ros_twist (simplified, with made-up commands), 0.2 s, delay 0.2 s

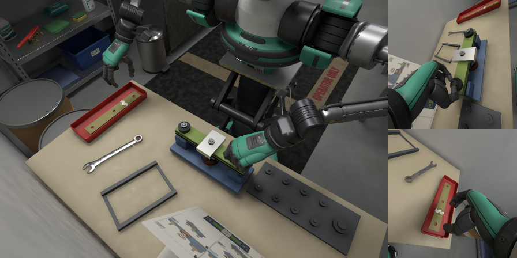R 401 -339 954, 0 1 -100, 98 -20 -1, 54, tips 15 12 125, 24 81 125, 7 81 125, -10 40 66, -22 39 60. L 448 179 960, -1 1 -100, -63 78 1, 5, tips 19 -32 107, 18 -59 108, 6 -45 62, -10 -43 56, -22 -42 51. Base. Camera 772 282 1542, -46 -38 -80, -60 80 -3

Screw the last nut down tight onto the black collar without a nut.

right_twist: {linear: {x: 0.000, y: 0.000, z: 0.000}, angular: {x: 0.00, y: 0.00, z: 0.00}}
right_gripper: {position: 0.054}
right_thumb: {thumb_x: 0.000, thumb_y: 0.000, thumb_z: 0.000}
right_index: {index_x: 0.000, index_y: 0.000, index_z: 0.000}
right_middle: {middle_x: 0.000, middle_y: 0.000, middle_z: 0.000}
right_ring: {ring_x: 0.000, ring_y: 0.000, ring_z: 0.000}
right_little: {little_x: 0.000, little_y: 0.000, little_z: 0.000}
left_twist: {linear: {x: -0.002, y: -0.009, z: 0.000}, angular: {x: 0.01, y: 0.01, z: -1.87}}
left_gripper: {position: 0.000}
left_thumb: {thumb_x: 0.000, thumb_y: 0.000, thumb_z: 0.000}
left_index: {index_x: 0.000, index_y: 0.000, index_z: 0.000}
left_middle: {middle_x: 0.000, middle_y: 0.000, middle_z: 0.000}
left_ring: {ring_x: 0.000, ring_y: 0.000, ring_z: 0.000}
left_little: {little_x: 0.000, little_y: 0.000, little_z: 0.000}
cmd_vel: {linear: {x: 0.000, y: 0.000}, angular: {z: 0.00}}
